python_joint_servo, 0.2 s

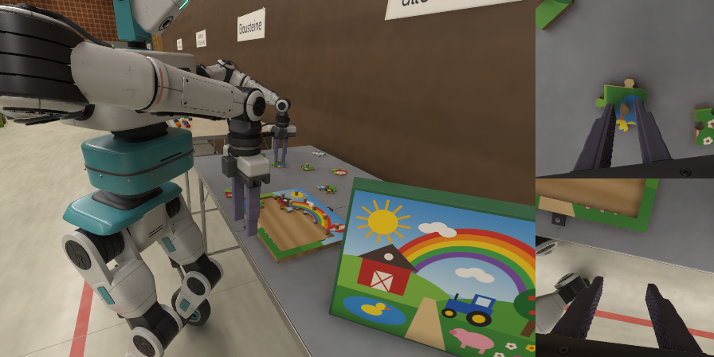R joints 103 29 -106 108 -82 78 25, 412 -90 128, 0 0 -100, 79 -62 0, 58. L joints 66 107 -91 100 93 -65 -66, 250 602 32, 0 0 -100, 84 54 0, 25. Torso joints 323. Base. Camera 639 -542 458, -33 85 -40, 92 38 4
right.servo_j([1.803, 0.498, -1.843, 1.884, -1.425, 1.354, 0.436])
right.gripper.move(0.058)
left.servo_j([1.156, 1.870, -1.596, 1.737, 1.629, -1.138, -1.145])
left.gripper.move(0.025)
torso.move(0.323)
base.move(0.000, 0.000, 0.000)

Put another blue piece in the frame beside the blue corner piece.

left.servo_j([1.147, 1.860, -1.613, 1.732, 1.625, -1.110, -1.142])
